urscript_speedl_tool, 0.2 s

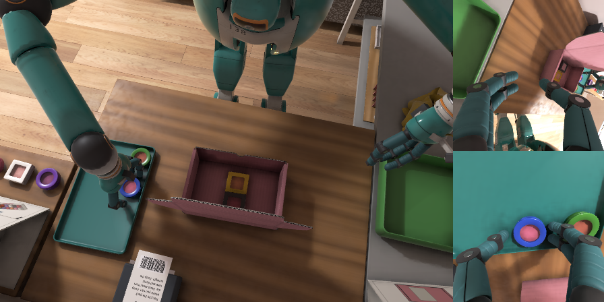R -253 797 241, 1 100 0, 26 0 96, 65, tips 0 -42 145, 12 40 146, -12 40 147. L 318 645 252, -47 85 -25, -84 -52 -17, 34, tips 0 26 146, 12 -25 146, -12 -24 147. Base. Camera 817, -1 92 39, 100 1 0

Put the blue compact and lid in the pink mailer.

speedl(in_tool([-0.001, 0.000, 0.005, 0.00, 0.00, 0.00]), a=5) # right
rq_move(126) # right
set_thumb([0.000, 0.012, 0.000]) # right
set_index([0.000, -0.009, 0.000]) # right
set_middle([0.000, -0.007, 0.000]) # right
speedl(in_tool([0.000, 0.000, 0.000, 0.00, 0.00, 0.00]), a=5) # left
rq_move(186) # left
set_thumb([0.000, 0.000, 0.000]) # left
set_index([0.000, 0.000, 0.000]) # left
set_middle([0.000, 0.000, 0.000]) # left
set_base([0.000, 0.000, 0.00])
